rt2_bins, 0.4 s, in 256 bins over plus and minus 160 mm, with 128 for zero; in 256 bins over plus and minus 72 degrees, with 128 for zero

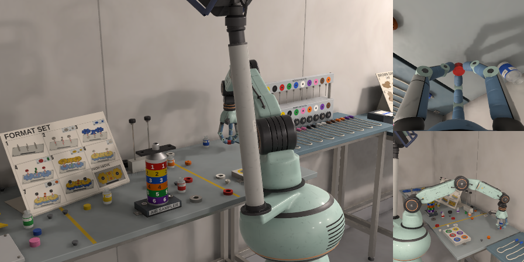R 485 -439 892, 0 1 -100, 100 1 0, 20, tips 0 -17 146, 16 9 146, -16 9 146. Base. Camera -789 1245 1539, 64 -72 -27, -75 -66 -2

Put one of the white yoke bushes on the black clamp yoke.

0 152 162 122 128 128 128 245 128 128 128 128 128 128 128 128 128 128 128 128
